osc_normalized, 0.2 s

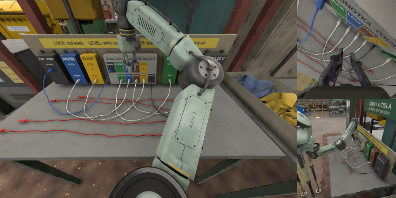R 736 91 183, 6 3 -100, 58 -81 1, 20. Base. Head 0 42. Camera 240 0 409, 74 0 -67, 0 -100 0

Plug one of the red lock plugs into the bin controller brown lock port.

[-0.020, 0.299, 0.002, 0.009, 0.001, 0.179, 0.66, 0.000, 0.000, 0.000, 0.000, 0.000]
